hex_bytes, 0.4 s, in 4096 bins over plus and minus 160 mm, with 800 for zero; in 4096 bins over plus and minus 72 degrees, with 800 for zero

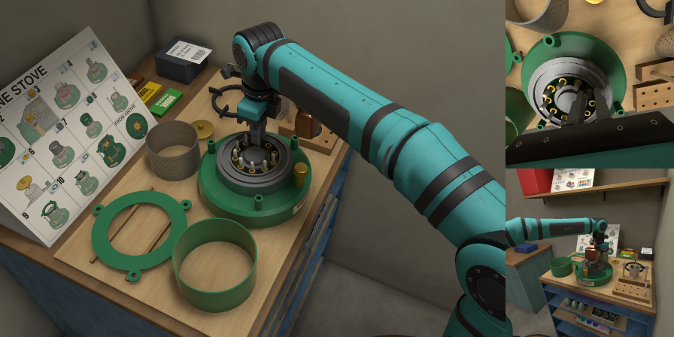R 13 695 703, 0 100 0, 44 0 90, 17. Camera 827, 0 75 66, 100 0 0

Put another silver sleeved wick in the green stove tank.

8017FC777800800800D76
